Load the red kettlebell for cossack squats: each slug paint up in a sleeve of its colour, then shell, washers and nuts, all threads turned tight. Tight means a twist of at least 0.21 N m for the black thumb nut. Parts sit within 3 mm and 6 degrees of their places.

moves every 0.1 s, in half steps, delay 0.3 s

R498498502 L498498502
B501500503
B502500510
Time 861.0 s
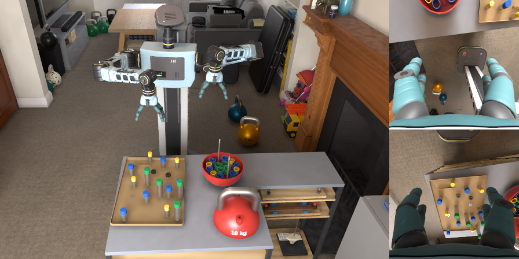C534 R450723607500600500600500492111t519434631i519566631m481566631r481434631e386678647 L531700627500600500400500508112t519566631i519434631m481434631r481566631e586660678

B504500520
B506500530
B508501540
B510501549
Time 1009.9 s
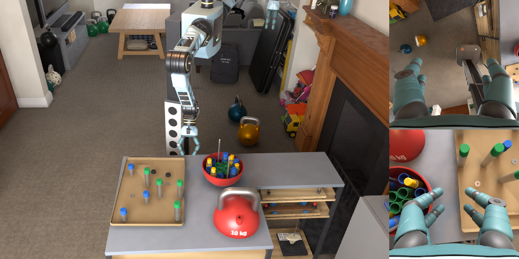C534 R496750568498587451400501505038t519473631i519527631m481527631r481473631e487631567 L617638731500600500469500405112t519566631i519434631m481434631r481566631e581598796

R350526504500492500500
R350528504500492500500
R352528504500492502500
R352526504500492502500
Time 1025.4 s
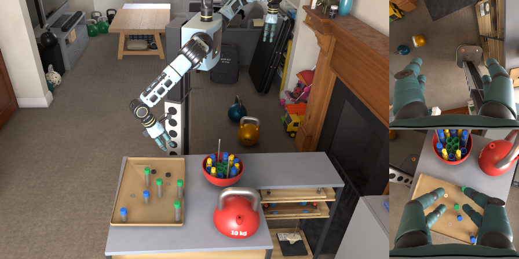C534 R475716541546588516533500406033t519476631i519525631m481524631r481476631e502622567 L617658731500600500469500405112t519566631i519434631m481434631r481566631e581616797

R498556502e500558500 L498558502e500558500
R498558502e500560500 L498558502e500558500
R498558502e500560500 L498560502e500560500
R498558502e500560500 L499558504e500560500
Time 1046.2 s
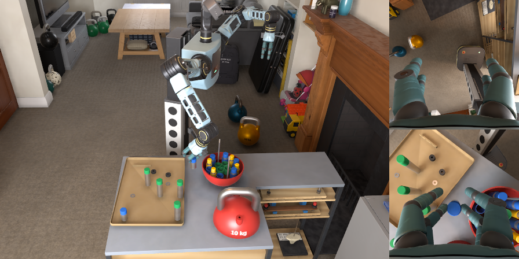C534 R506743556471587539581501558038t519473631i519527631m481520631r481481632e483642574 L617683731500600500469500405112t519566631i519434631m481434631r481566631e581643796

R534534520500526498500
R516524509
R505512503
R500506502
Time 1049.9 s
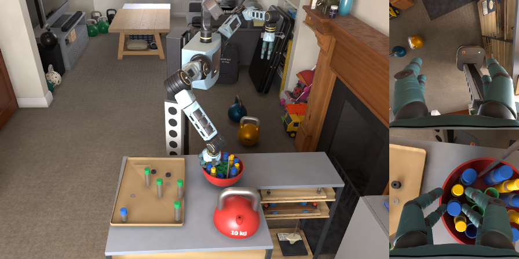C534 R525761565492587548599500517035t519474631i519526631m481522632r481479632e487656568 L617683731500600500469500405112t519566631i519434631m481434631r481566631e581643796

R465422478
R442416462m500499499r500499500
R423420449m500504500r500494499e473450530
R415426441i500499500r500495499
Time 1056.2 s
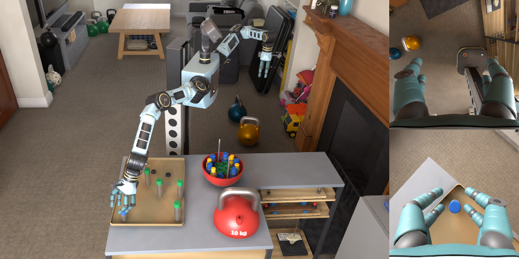C534 R427766495466588466429499571038t519473631i519527631m481527631r481473631e464686581 L617713731500600500469500405112t519566631i519434631m481434631r481566631e581673796

R498516502
R499528504
R499534504
R499530504
hold
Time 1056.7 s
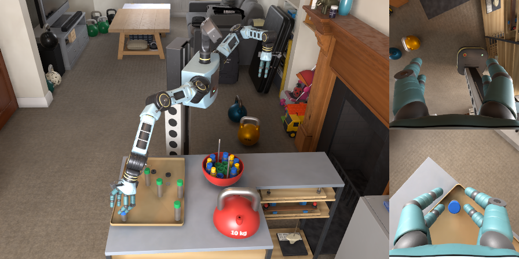C534 R427768495466588466429500571038t519473631i519527631m481527631r481473631e464688580 L617713731500600500469500405112t519566631i519434631m481434631r481566631e581673796

hold
R500500502
hold
hold
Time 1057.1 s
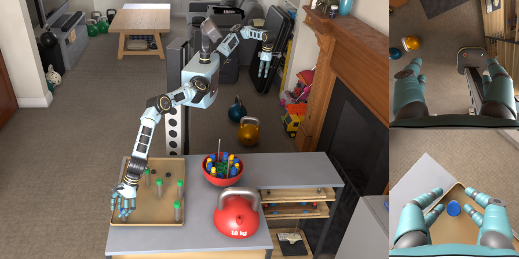C534 R426772495466587466429500571038t519473631i519527631m481527631r481473631e465690580 L617713731500600500469500405112t519566631i519434631m481434631r481566631e581673796

hold
Rm500493500r500507500
Rm500491500r500509500
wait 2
Rm500497500r500506499
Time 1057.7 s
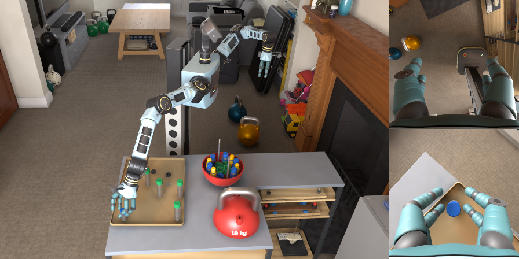C534 R426773495465587466429500571038t519473631i519527631m481524631r481476631e465690580 L617713731500600500469500405112t519566631i519434631m481434631r481566631e581673796

Rm500495499r500508498
Rm500493498r500510497
Rm500491497r500512496
Rm500489496r500512496
Rm500488496r500513496
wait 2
R513480504500492500500
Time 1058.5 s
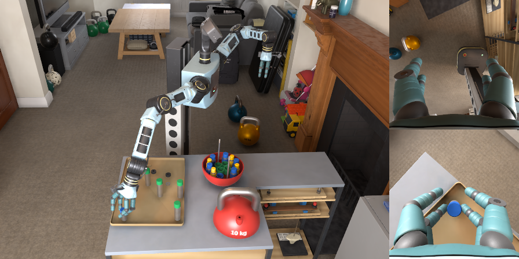C534 R426773495465588466429500571038t519473631i519527631m481520632r481481631e465690580 L617713731500600500469500405112t519566631i519434631m481434631r481566631e581673796

R532464508500480500500
R570454513500460498500e475438539
R597456518500444498500e473434548
R587466516498452498500e477452539
R553478510498470500500
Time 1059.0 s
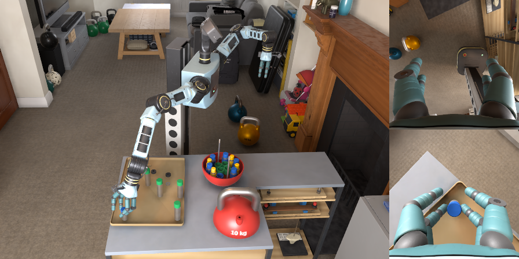C534 R429770496467588464425499567038t519473631i519527631m481520631r481481632e463684582 L617712730500600500469500405112t519566631i519434631m481434631r481566631e581673796

hold
R507496503
hold
hold
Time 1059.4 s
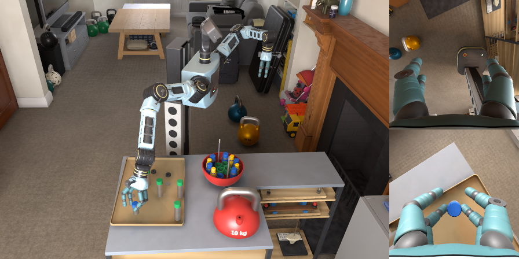C534 R441765498477587457412500548038t519473631i519527631m481520631r481481632e461678587 L617713731500600500469500405112t519566631i519434631m481434631r481566631e581673796

hold
hold
R543488510502474500500
R587478518502450500500
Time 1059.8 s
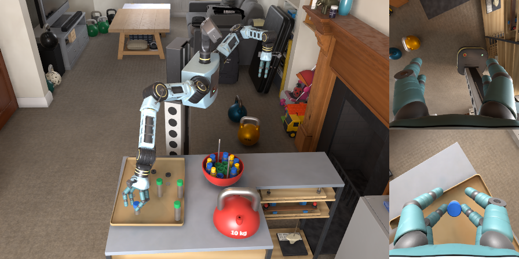C534 R442765498477587457412500547038t519473631i519527631m481520631r481481632e461678587 L617713731500600500469500405112t519566631i519434631m481434631r481566631e581673796

R623468525500430500500
R636464529500422498500
R641464532500420498500
R639464535500418498500
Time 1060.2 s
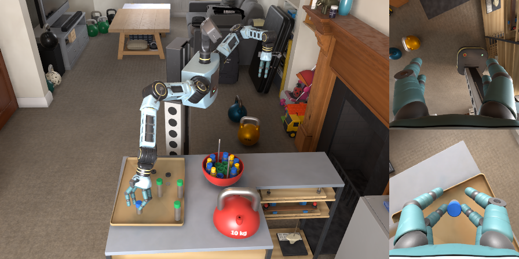C534 R447765498482588455407500537038t519473631i519527631m481520631r481481632e460676589 L617712731500600500469500405112t519566631i519434631m481434631r481566631e581673796

R638464541500418498500
R635464547500416498500e468526533
R635464556500416498500e469532528
R630464561500416498500e474534521
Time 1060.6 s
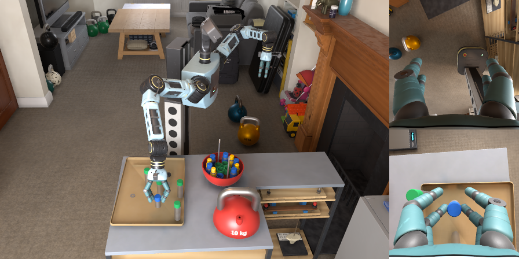C534 R469759503502587452400500496038t519473631i519527631m481520631r481481632e456674595 L617713731500600500469500405112t519566631i519434631m481434631r481566631e581673796

R627464569500416500500e479532516
R624464574502416500500
R619464581502416498500
R616464588502418498500
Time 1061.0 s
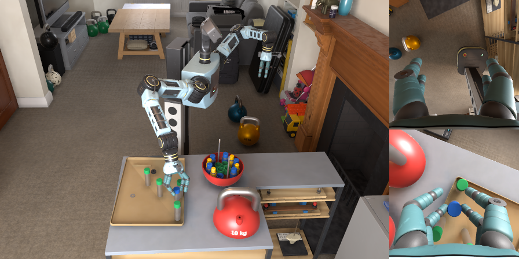C534 R491754511523587457412500452038t519473631i519527631m481520631r481481632e452677600 L617713731500600500469500405112t519566631i519434631m481434631r481566631e581673796

R613464592500418498500
R612464595500418498500
R610464597502418498500
R608466595502418500500
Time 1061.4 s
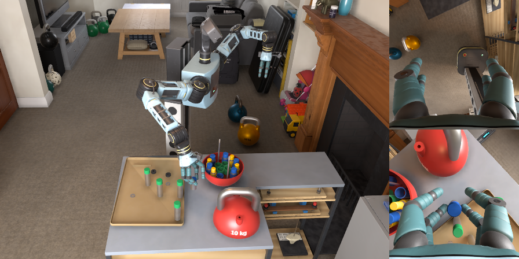C534 R510749523539588472442500419038t519473631i519527631m481520631r481481632e449681601 L617713731500600500469500405112t519566631i519434631m481434631r481566631e581673796

R603478594502420500500
R594496586502426500500
R565524563502448498500
R537544536500470498500
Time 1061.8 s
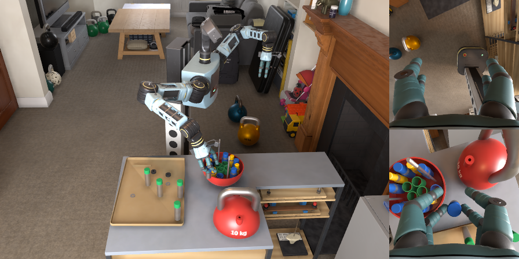C534 R530743540548588494487500401038t519473631i519527631m481520631r481481632e451685596 L617713731500600500469500405112t519566631i519434631m481434631r481566631e581673796

R513544516
R501530506
R499514504
hold
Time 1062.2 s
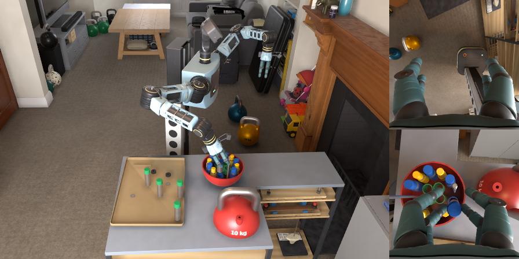C534 R541746549548587507515500401038t519473631i519527631m481520631r481481632e454687591 L617713731500600500469500405112t519566631i519434631m481434631r481566631e581673796

hold
hold
R498500502
R496502503
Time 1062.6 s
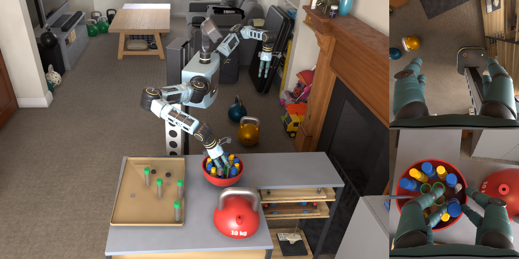C534 R541751550548587508516500401038t519473631i519527631m481520631r481481632e455687591 L617713731500600500469500405112t519566631i519434631m481434631r481566631e581673796

R496504503
hold
R498500502
hold
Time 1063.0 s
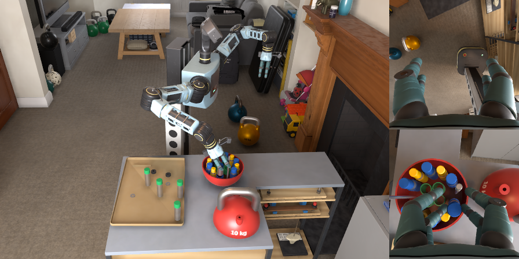C534 R541751550548587508516500401038t519473631i519527631m481520631r481481632e455687591 L617713731500600500469500405112t519566631i519434631m481434631r481566631e581673796

hold
R498504502
R498508502e503508495
R498516502e501512496
R498520502e505510493
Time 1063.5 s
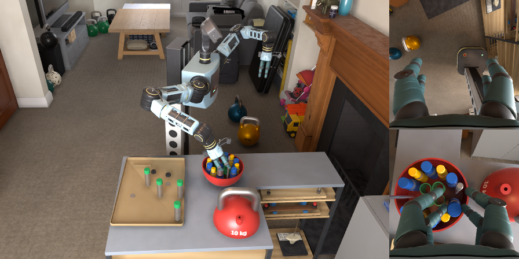C534 R541752550548587508516500401038t519473631i519527631m481520631r481481632e455687591 L617713731500600500469500405112t519566631i519434631m481434631r481566631e581673796

R498526502
R498528502
R498530502
R498530502
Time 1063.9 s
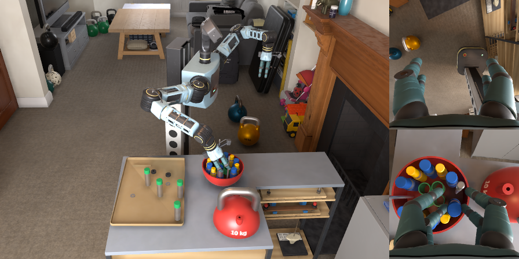C534 R541754550548587508516500401038t519473631i519527631m481520631r481481632e455689590 L617713731500600500469500405112t519566631i519434631m481434631r481566631e581673796

R498522502
hold
hold
hold
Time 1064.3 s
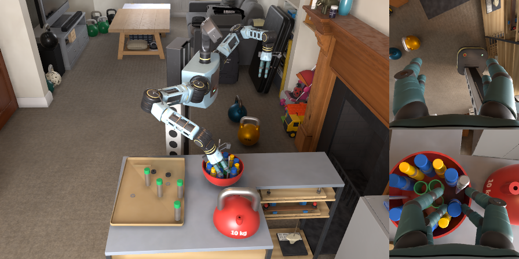C534 R541760550548587508516500401038t519473631i519527631m481520631r481481632e456689589 L617713731500600500469500405112t519566631i519434631m481434631r481566631e581673796

hold
R498500500m500499500r500501500
Rr500501500
Rt500501500i500499500m500499500r500500499
Rt500503500i500498500m500499500r500501500
R498496500
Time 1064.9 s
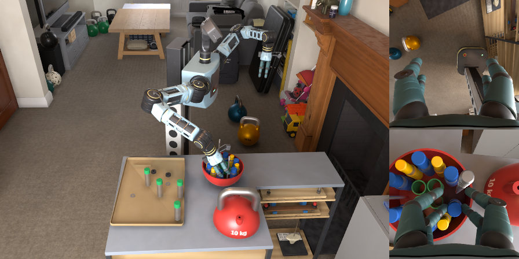C534 R541761550548587508516500401038t519473631i519527631m481521632r481480632e456689589 L617713731500600500469500405112t519566631i519434631m481434631r481566631e581673796

R498472498
R491450494500504502500
R466446470500520510500r500502499
R438460443499538518500
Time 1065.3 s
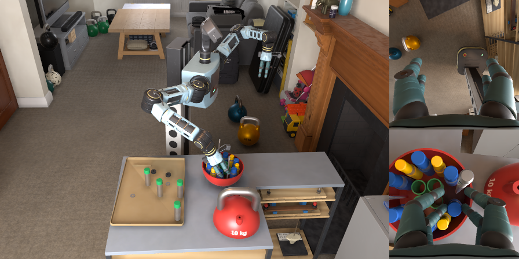C534 R541761550548587508516500401034t519475631i519526631m481521632r481479632e456689589 L617713731500600500469500405112t519566631i519434631m481434631r481566631e581673797

R413478419501552524500m500504499r500495499
R403492407501560526500i500499500e503474506
R398500401503564528500
R397504399503564528500
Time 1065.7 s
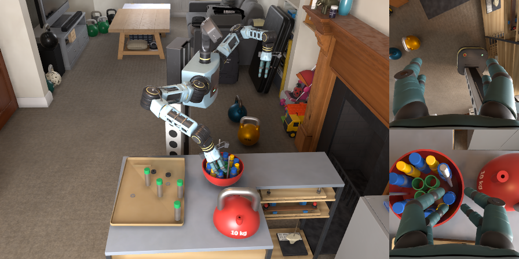C534 R535754544543590502504500400033t519476631i519525631m481520632r481481631e455686591 L617713731500600500469500405112t519566631i519434631m481434631r481566631e581673796

R397506399508564529500
R397506399510564529500
R397506399512564528500
R395506398513564526500
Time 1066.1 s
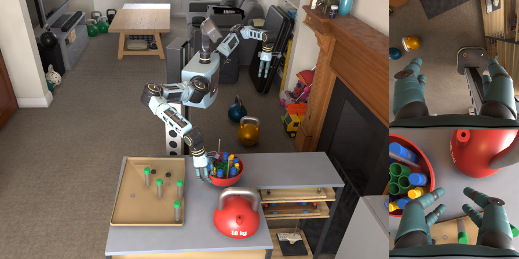C534 R519754528528596492470501405032t519476631i519525631m481524631r481475631e456682591 L617713731500600500469500405112t519566631i519434631m481434631r481566631e581673796

R395506396515564524500
R399508399516562521500
R418516420514552518500
R440524444511538514500
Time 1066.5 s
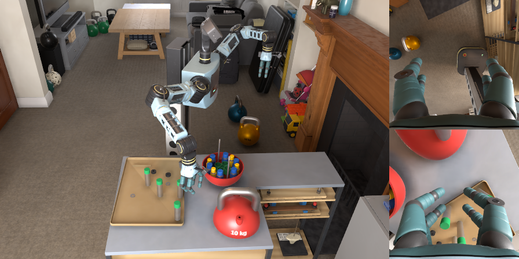C534 R500755510510599494436501423032t519476631i519525631m481525631r481475631e465682581 L617713731500600500469500405112t519566631i519434631m481434631r481566631e581673796

R466522470
hold
hold
hold
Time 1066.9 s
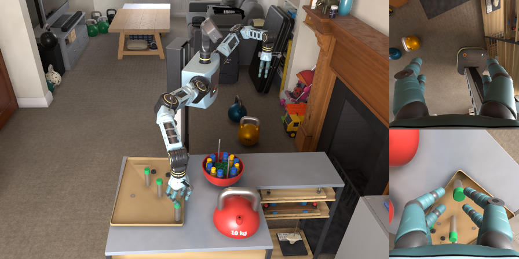C534 R489758499501600500419501441032t519476631i519525631m481525631r481475631e475688573 L617713731500600500469500405112t519566631i519434631m481434631r481566631e581673796

hold
hold
R496512503t500502500i500495499m500496499r500504499
R495524505t500511497i500483495m500483495r500517495
R495534505t500504500i500494499m500494499r500506499
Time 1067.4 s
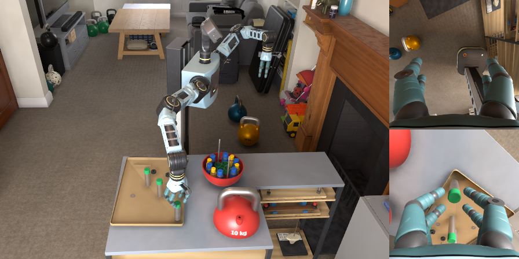C534 R488759498500600500418500442032t519476631i519525631m481525631r481475631e476689572 L617713731500600500469500405112t519566631i519434631m481434631r481566631e581673796

R497534505t500512496i500482493m500482494r500518494
R498524502t500496501i500506502m500506502r500494502
Rt500496501
R498502502i500511504r500489504
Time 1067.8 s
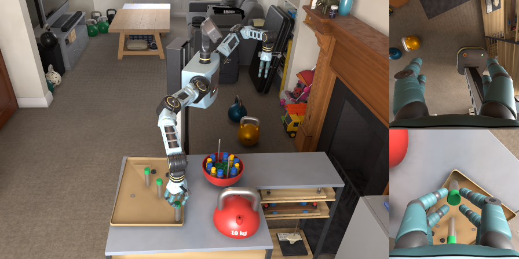C534 R488763499500600500418500442016t519482630i519515629m481515629r481485629e476690572 L617713731500600500469500405112t519566631i519434631m481434631r481566631e581673796

Rm500506502r500494502
Rt500499501r500498501
hold
Rt500515499i500489499m500490499r500511499
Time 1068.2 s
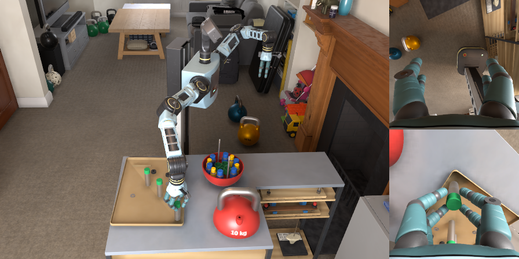C534 R488765499500600500418500442022t519480630i519518630m481519630r481481630e477690572 L617713731500600500469500405112t519566631i519434631m481434631r481566631e581673796

hold
Rt500515498i500489498m500490498r500511498
Ri500489497m500490498r500511497
Rt500508498m500490498r500509498
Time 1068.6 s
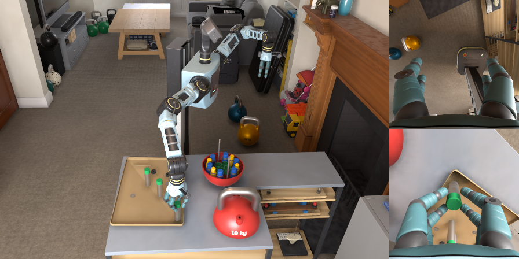C534 R488765499500600500418500442015t519486631i519517631m481517631r481483631e477690572 L617713731500600500469500405112t519566631i519434631m481434631r481566631e581673796

Rt500509497i500491497m500490497r500511496
Rt500510496i500489496m500489497r500512496
Rt499510495m500488495r500513494
Rm500487495r500513494
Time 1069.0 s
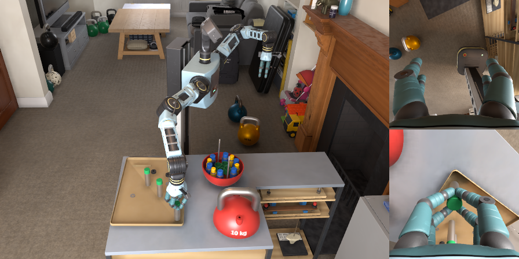C534 R488765499500600500418500442000t519496630i519509630m481508630r481493630e477690572 L617713731500600500469500405112t519566631i519434631m481434631r481566631e581673796

Rt498508495i500492497m500486493r500514493
Rt498507494i500494498
hold
hold
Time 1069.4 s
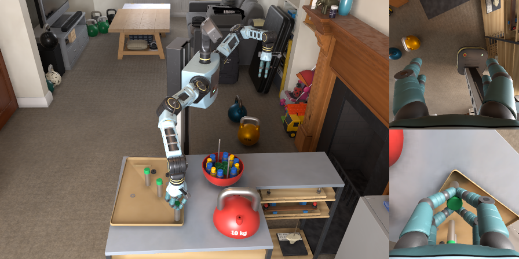C534 R488765499500600500418500442000t519497630i519509630m481507630r481495629e477690572 L617713731500600500469500405112t519566631i519434631m481434631r481566631e581673796

hold
R507478513t500500501i500492497m500495497r500503498
R519458527t500499502i500488494m500491495r500505497
R541442553t500500503i500486493m500489494r500507496e456458535
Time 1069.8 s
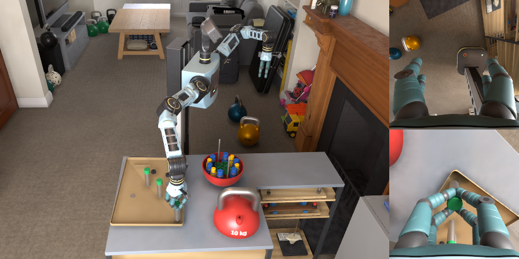C534 R488765499500600500418500442000t519496628i519509630m481507630r481495629e477690572 L617713731500600500469500405112t519566631i519434631m481434631r481566631e581673796

R555438575t499503502i500486493m500486493r500510495
R547448566t499506499i500486492m500486492r500512493
R529466543t498508496r500514493
R512484518
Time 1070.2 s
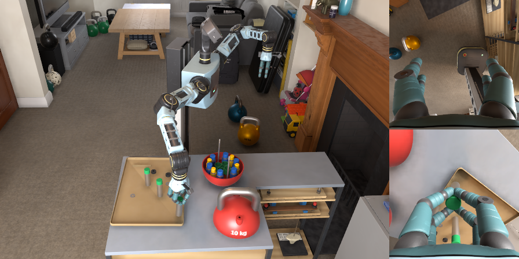C534 R491760503500600500418499442000t519493632i519506629m481506629r481493630e473687574 L617713730500600500469500405112t519566631i519434631m481434631r481566631e581673797

hold
Rt500503497i500497499m500497499r500505498
Rt500506494i500495497m500495498r500509496
R499494504500502500500t500506493i500493496m500493497r500512494
